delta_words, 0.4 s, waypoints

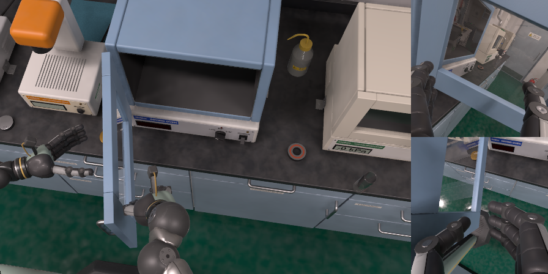R -143 993 256, -31 86 39, 94 21 28, 26, tips 0 -23 145, 23 21 146, 0 21 147, -23 21 146. L -338 1098 424, 95 7 31, 32 -32 -89, 126, tips 0 76 145, 23 -74 147, 0 -74 147, -23 -74 147. Camera 1378, 0 92 39, 100 0 0

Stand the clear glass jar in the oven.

R right 31 down 1 away 49 tipaway 3 cw 9 tipright 3 open 16t500491500i500509500m500509500r500509500 L right 0
